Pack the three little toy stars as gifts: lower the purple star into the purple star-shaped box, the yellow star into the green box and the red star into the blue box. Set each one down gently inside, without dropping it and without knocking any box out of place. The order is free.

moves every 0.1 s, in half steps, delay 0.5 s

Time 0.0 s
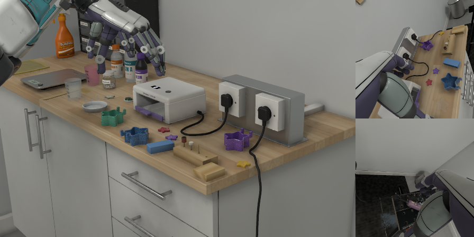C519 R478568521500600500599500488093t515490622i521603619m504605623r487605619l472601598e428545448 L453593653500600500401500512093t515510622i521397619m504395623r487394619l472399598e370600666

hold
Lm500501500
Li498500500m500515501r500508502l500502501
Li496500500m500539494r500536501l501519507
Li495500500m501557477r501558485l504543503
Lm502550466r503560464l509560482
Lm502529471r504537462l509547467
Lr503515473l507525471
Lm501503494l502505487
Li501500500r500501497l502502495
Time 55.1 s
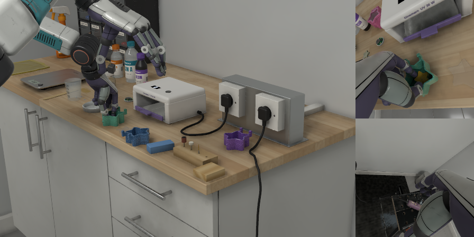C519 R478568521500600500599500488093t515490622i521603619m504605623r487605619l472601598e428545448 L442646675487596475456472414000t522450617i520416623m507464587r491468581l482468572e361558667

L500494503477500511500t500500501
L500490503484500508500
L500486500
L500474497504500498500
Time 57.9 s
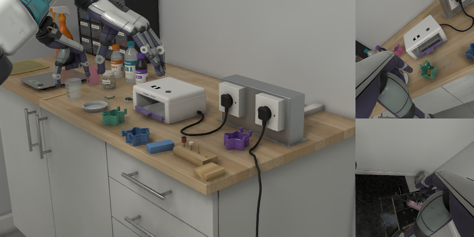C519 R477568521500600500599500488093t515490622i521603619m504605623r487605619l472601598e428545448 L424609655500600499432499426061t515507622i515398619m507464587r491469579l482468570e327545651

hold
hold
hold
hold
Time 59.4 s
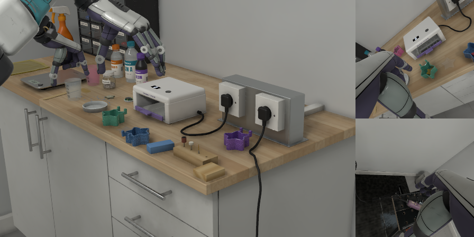C519 R478568521500600500599500488093t515490622i521603619m504605623r487605619l472601598e428545448 L423609654500600500431500427065t515510622i516396618m507464587r491469579l482468570e325547650

hold
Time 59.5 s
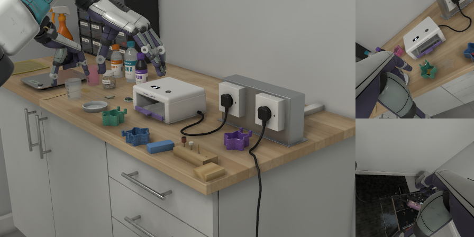C519 R478568521500600500599500488093t515490622i521603619m504605623r487605619l472601598e428545448 L423609654500600500431500428065t515510622i516396618m507464587r491469579l482468570e325547650

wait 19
R497498500 L498498499
hold
R502500497
hold
hold
hold
hold
L496500502
hold
hold
hold
hold
hold
hold
hold
hold
hold
hold
hold
hold
L498498499
hold
L500500500
hold
hold
hold
hold
hold
R497498498
hold
hold
hold
hold
hold
hold
hold
hold
hold
hold
hold
hold
hold
hold
R497498500 L497498500
L500500500
L503500500
L503500500
hold
hold
L498498499
L496498499
hold
hold
L500500500
hold
hold
hold
hold
hold
hold
hold
L497498500
hold
hold
R500500500
hold
hold
hold
hold
hold
hold
hold
hold
hold
hold
hold
hold
hold
hold
hold
hold
R496498499
hold
hold
hold
hold
hold
hold
hold
L500500500
hold
hold
hold
hold
hold
hold
hold
hold
hold
hold
hold
R502500501
done
